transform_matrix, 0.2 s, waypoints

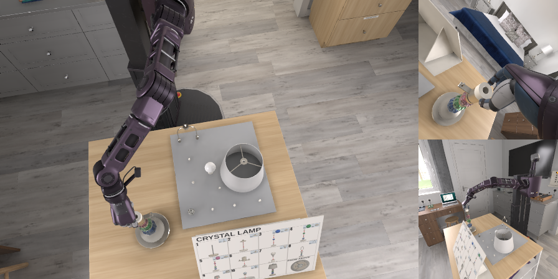R 41 -774 281, 0 0 -100, 43 -90 0, 14, tips 11 20 104, 13 58 105, 6 36 60, -8 34 54, -18 33 48. Base. Camera 324 -924 1248, -8 42 -91, 99 12 -3
matrix: 0.903 0.430 0.004 0.041 0.430 -0.903 0.000 -0.774 0.003 0.002 -1.000 0.281; gripper: 0.014; thumb: 0.011 0.020 0.104; index: 0.013 0.058 0.105; middle: 0.006 0.036 0.060; ring: -0.008 0.034 0.054; little: -0.018 0.033 0.048
base: 0.000 0.000 0.000

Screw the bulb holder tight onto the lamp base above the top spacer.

matrix: 1.000 -0.027 -0.003 0.043 -0.027 -1.000 0.003 -0.772 -0.003 -0.003 -1.000 0.281; gripper: 0.000; thumb: 0.015 0.034 0.100; index: 0.014 0.045 0.101; middle: 0.006 0.036 0.057; ring: -0.008 0.034 0.052; little: -0.017 0.033 0.046
